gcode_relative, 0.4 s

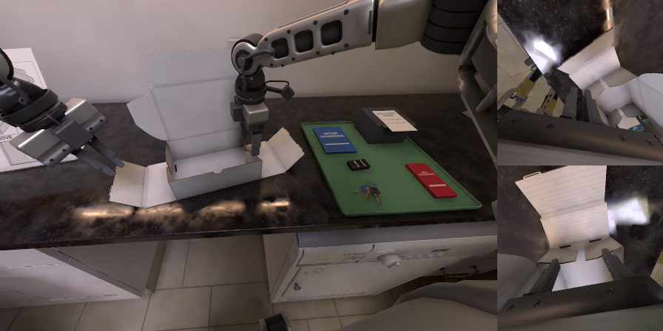R 500 -129 81, 2 1 -100, -100 -6 -2, 79. L 439 177 125, 2 -28 -96, 71 -67 21, 12. Base. Head -15 46. Camera 114 -21 395, 67 -18 -72, -26 -96 0

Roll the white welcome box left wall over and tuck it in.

T1 G91 G1 X0.0 Y0.0 Z0.0 A0.0 B0.0 C0.0 S80.1
T2 G91 G1 X14.4 Y70.2 Z-42.7 A3.3 B-7.6 C-27.3 S20.5
